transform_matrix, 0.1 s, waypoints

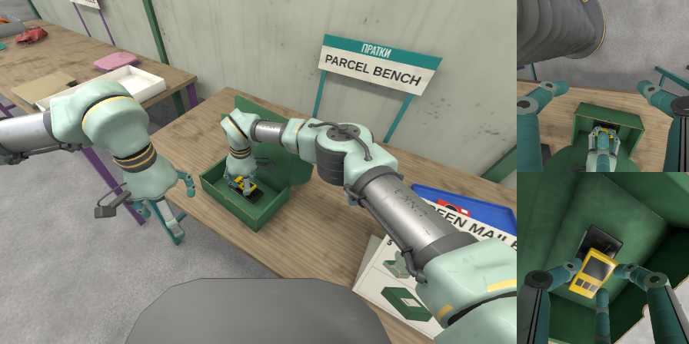R 576 51 67, -1 0 -100, -75 66 1, 44, tips 0 -40 150, 21 13 148, -22 12 147. L 368 188 238, -5 -9 -99, 0 100 -9, 100, tips 0 58 147, 50 -29 147, -50 -28 147. Base. Head 0 48. Camera 106 3 662, 67 0 -75, 0 -100 0
right matrix: -0.658 -0.753 -0.010 0.576 -0.753 0.658 -0.002 0.051 0.009 0.006 -1.000 0.067; gripper: 0.044; thumb: 0.000 -0.040 0.150; index: 0.021 0.013 0.148; middle: -0.022 0.012 0.147
left matrix: -0.999 0.001 -0.047 0.368 0.005 0.996 -0.094 0.188 0.047 -0.094 -0.994 0.238; gripper: 0.100; thumb: 0.000 0.058 0.147; index: 0.050 -0.029 0.147; middle: -0.050 -0.028 0.147
base: 0.000 0.000 0.000
head: 0.000 0.838

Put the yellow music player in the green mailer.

right matrix: -0.658 -0.753 -0.003 0.578 -0.753 0.658 -0.001 0.051 0.003 0.001 -1.000 0.043; gripper: 0.029; thumb: 0.000 -0.025 0.148; index: 0.020 0.002 0.146; middle: -0.022 0.003 0.145
left matrix: -0.999 0.001 -0.047 0.368 0.005 0.996 -0.094 0.187 0.047 -0.094 -0.994 0.239; thumb: 0.000 0.059 0.147; middle: -0.050 -0.029 0.147
base: 0.000 0.000 -0.001
head: 0.006 0.839
